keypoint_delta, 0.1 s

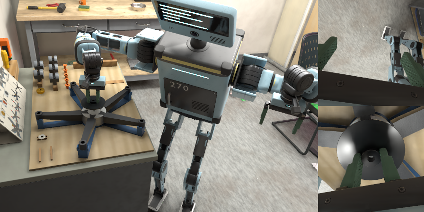R -235 796 1122, -1 100 0, -100 -1 -5, 30. L 512 655 848, 0 100 0, -93 0 37, 110. Base. Camera 930, 5 58 81, 100 -9 0

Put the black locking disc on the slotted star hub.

R500504502469500496529500500 L500500500 B500500500
